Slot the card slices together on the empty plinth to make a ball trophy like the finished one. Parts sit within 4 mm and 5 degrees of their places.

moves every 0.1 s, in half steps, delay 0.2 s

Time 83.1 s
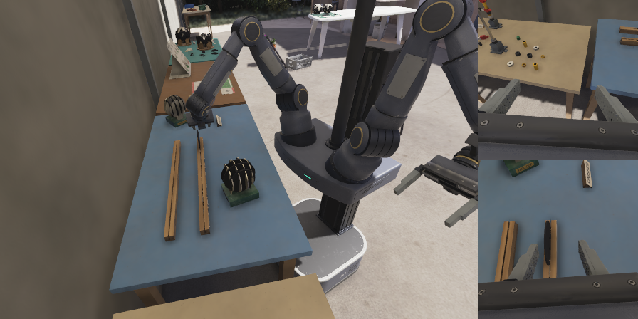C538 R446644496487575565598500519058e503547487 L595620342420547462464513592110e614534407

hold
hold
hold
hold
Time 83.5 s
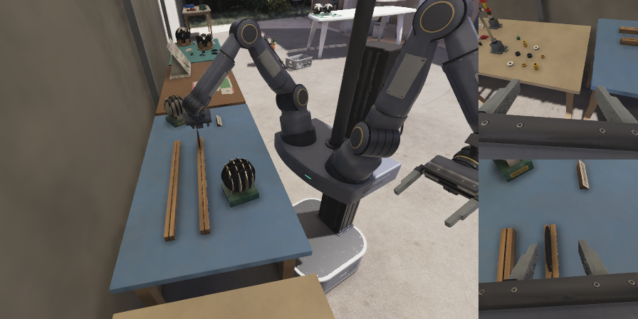C538 R445644498490575565599500515058e502548487 L596620342420547462464513592110e614534407

R502498500
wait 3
R496506502500500500497
R490514506500500500483
R482526512
R474536520500502502470e474524482
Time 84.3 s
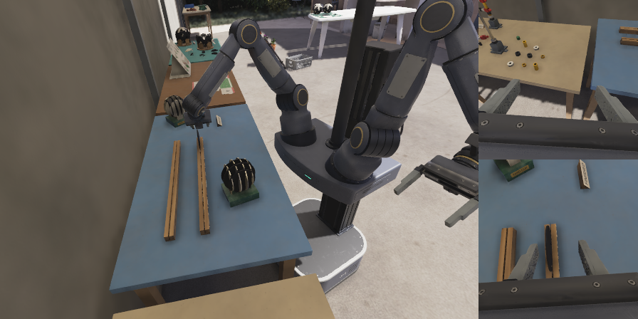C538 R444645498490575565599500515058e502548487 L596620342420547462464513592110e614534407

R474544522
R480544524500500500490
R490534520
R496522514
